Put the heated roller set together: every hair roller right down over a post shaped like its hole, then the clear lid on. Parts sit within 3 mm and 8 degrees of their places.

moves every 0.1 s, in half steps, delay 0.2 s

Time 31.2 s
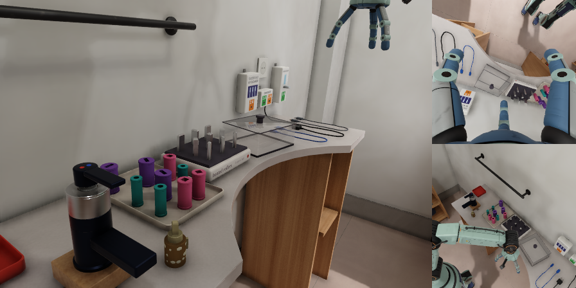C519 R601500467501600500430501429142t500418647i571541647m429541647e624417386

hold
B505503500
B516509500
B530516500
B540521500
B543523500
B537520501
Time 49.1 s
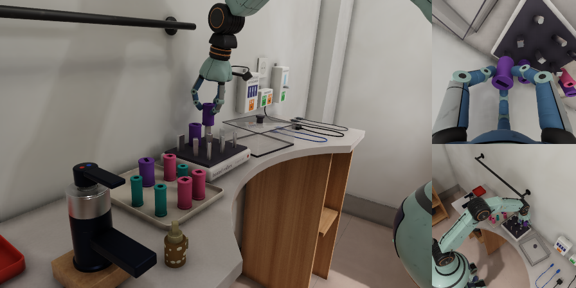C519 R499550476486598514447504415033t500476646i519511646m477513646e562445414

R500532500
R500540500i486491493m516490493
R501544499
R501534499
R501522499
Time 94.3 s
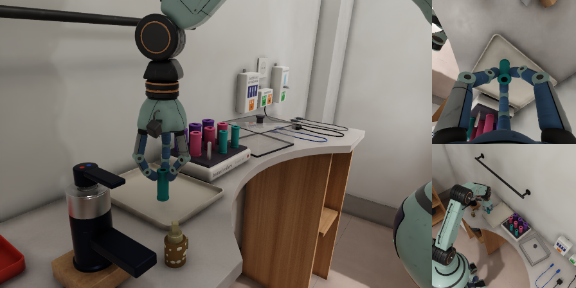C519 R479562390499600500413500549019t500483646i516509646m485508646e543444381

R543456593
R543460593i486492493
R541462591
R540464587
R538472583
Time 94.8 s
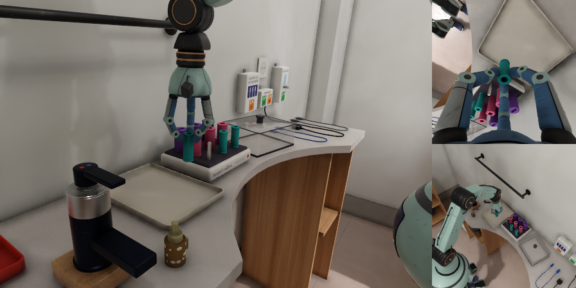C519 R490550415499600500413500549019t500483646i516509645m485508646e554437390

R535480578501500499500
R527498562
R521510546
R510508525
R503502508501500499500
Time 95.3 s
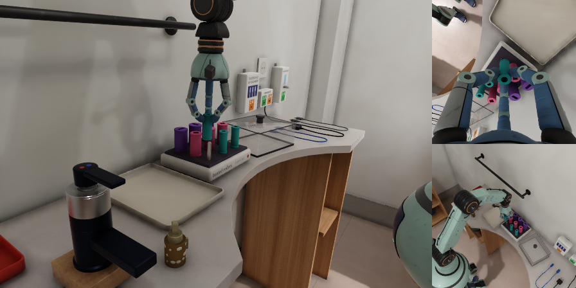C519 R499546435500600500413500549019t500483646i516509646m486508646e561435398

hold
hold
R500506500501500499500
R501512501
R501514501500500497500
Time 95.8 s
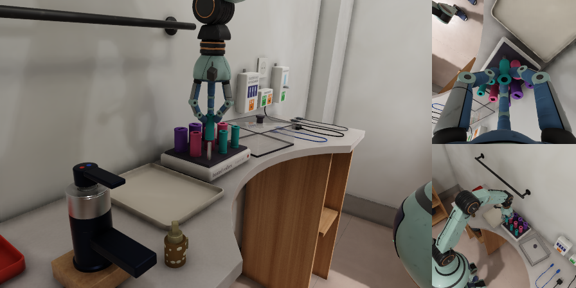C519 R500547437501600500413501549019t500483646i516509646m486508646e561435399

R501518501
R500526500
R500532500
R501540499
R501544499
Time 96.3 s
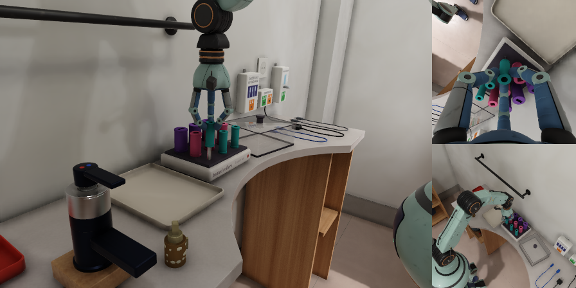C519 R500552437502600500413502549019t500483646i516509646m486508646e559438401

R500534500
R501522501
Ri487491492m515491491
hold
R501502499
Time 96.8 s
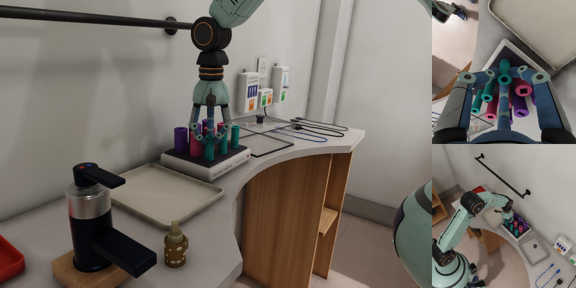C519 R500561437502600500413502549019t500483646i516509646m486509646e555442403

hold
Rt500508496i489493495m511493494
Rt500503499i496498499m504497499
R500500500t500499500i501500500m499500500
Rt500497500i503501500m497501500
R500496500t500495500i504502500m496502500
R500476500t500486500i512507500m488507500
R503456506t500488500i509506500m489506500
R517454529t500492500i505504500m492504500
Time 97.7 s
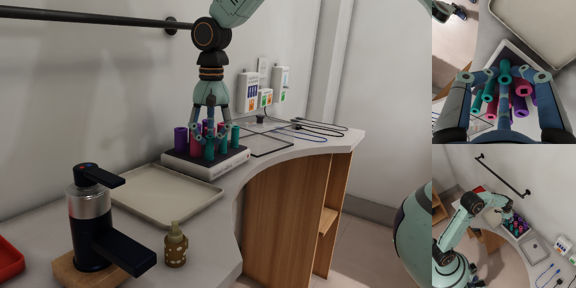C519 R500560437502600500413502549025t500480646i519511646m483510646e555442403

R531462558501498501500
R545476579500496503500
R557488592500496503500
R558496594503496503500
R561498596503496503500
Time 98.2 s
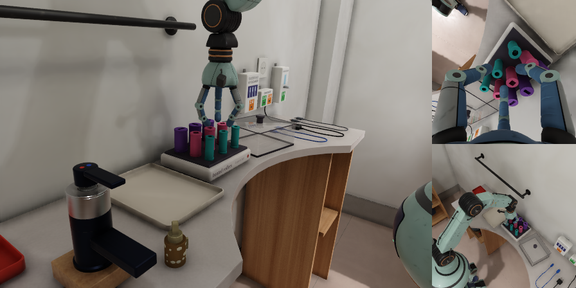C519 R507550448501600501412501547047t500468646i527516646m473516646e562438405

R560502592503496503500
R561504593503496503500
R560504595503496503500
R561506593501496501500
R561510593501496501500
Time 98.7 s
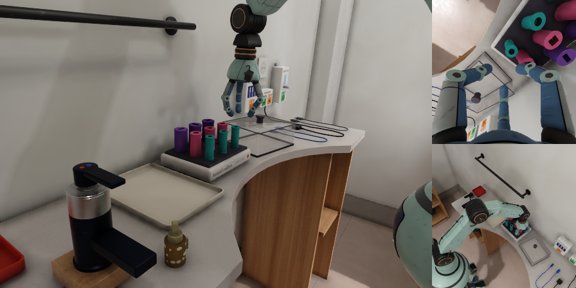C519 R523550474498600502410497544048t500468646i527516646m473516646e570440416

R557510589
R547514576503498500500
R538516556
R523512531
R508504510501500501500
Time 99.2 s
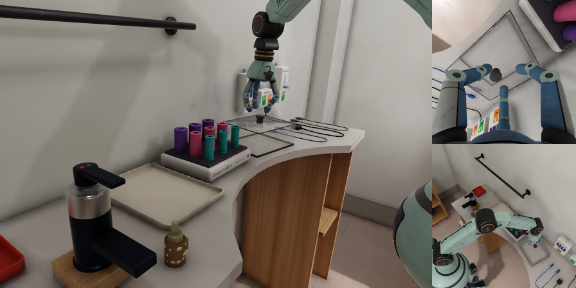C519 R539553498497600502409496541048t500468646i527516646m472516646e576448429

hold
hold
R499520501t500504500i497498500m504498500
R500536503
R500538500m504498500
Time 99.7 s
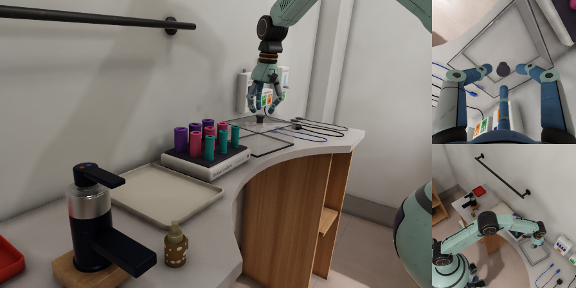C519 R542554502496600503409495541048t500468646i527516646m472516646e577450431

R500528500t500504500i497498500m504498500
R500516500m504498500
R500504500t500504500i497498500m504498500
Rt500504501i497498501m504498500
Rt500504501i497498501m504498500
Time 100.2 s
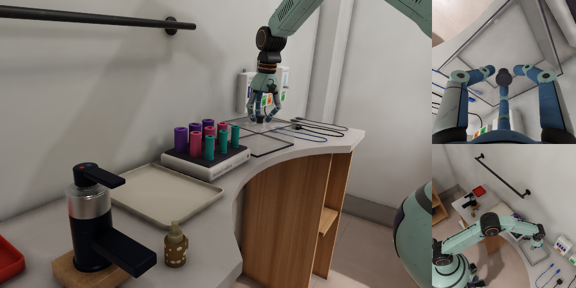C519 R542562503496600503409495541036t500474646i523514646m478513646e576454434

Rt500504500i497498500m504497500
Rt500506500i496497500m499500500
Rt500506500i496497500
Rt500500499i496498500
R500496500t500504498i495497498m506497498
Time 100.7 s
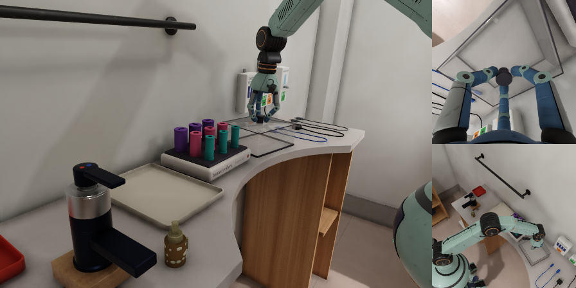C519 R542562503496600503409495541026t500480647i519511647m482511647e576454434

R501474499t500510495i488493493m514492494
R501452496t500517492i481489488m521488488
R495444490m518489490
R489446485500498500500t500511495i485491492m514492493
R483442477499496499500t500512494i484490490m516491491
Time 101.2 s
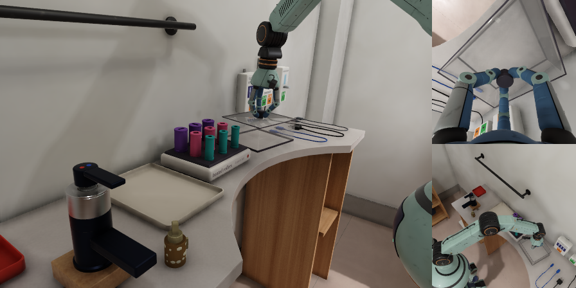C519 R542557502496600503409495541017t500485645i515509645m485509645e576451432

R477434471497494500500t500514493i482488489m518490490
R473430467497494500500
R470434465497494500500
R463444461499494499500
R455456454499494499500
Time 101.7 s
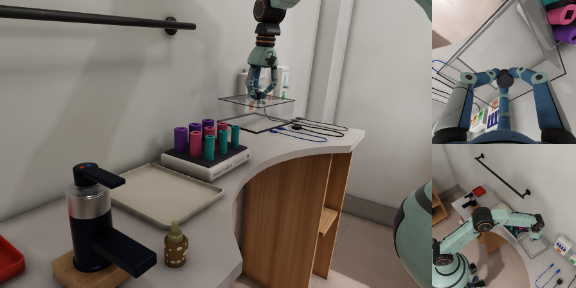C519 R537540496496600502407495538016t500486645i515508645m485509645e577442424

R445472445500492500500
R439484436500492500500
R436494434500492500500
R432498432500492500500
R432504432500492500500
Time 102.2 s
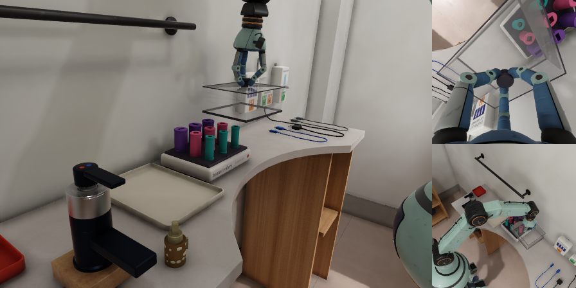C519 R524530482497600502405496531016t500486645i515508645m485509645e574437415

R433506434500492500500
R439506439500494500500
R446508446500494500500
R457508458499494499500
R467508468499496499500
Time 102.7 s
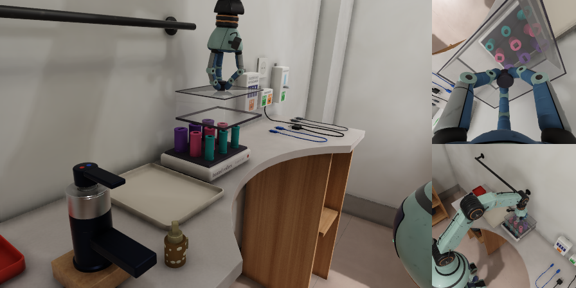C519 R506530464497600502403497525016t500486645i515508645m485509645e567436408

R482504484
R494500495
hold
hold
R504510501500502503500
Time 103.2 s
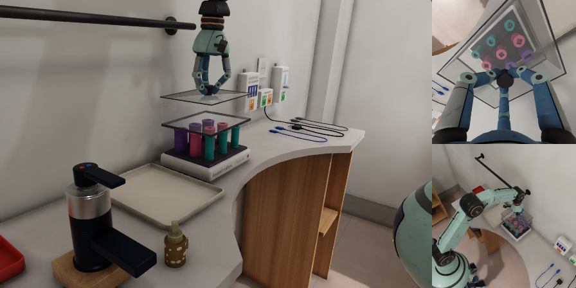C519 R498532457498600502402498522016t500486645i515508645m485509645e563438406

R506526503499504504500
R504546501
R503560500t501513493i482487488m517489489
R501558499
R500550500
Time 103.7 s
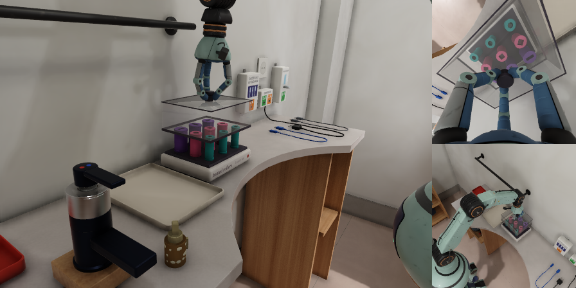C519 R499538457496600501403496523016t500486645i515508645m485509645e562439407

R500536500
R500522500
R501510499
hold
hold
